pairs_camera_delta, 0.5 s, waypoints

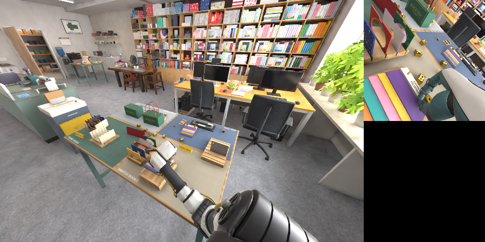R -91 246 783, -4 84 54, 2 -54 84, 3, tips 14 41 122, 22 49 122, 8 69 128, -10 43 56, -22 42 51. Base. Head -46 32. Camera 712, 0 -84 -54

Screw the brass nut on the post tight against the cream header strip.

position x=+9 y=+7 z=+1 rotation rx=-1.2 ry=+44.6 rz=+26.6 grip=-3 thumb thumb_x=-1 thumb_y=+3 thumb_z=-1 index index_x=+0 index_y=+4 index_z=+2 middle middle_x=-2 middle_y=-10 middle_z=-2 ring ring_x=+0 ring_y=+1 ring_z=-1 little little_x=+1 little_y=-1 little_z=+0 | base forward=+0 left=+0 turn_left=-0.1 | head pan=+0.1 tilt=+0.0
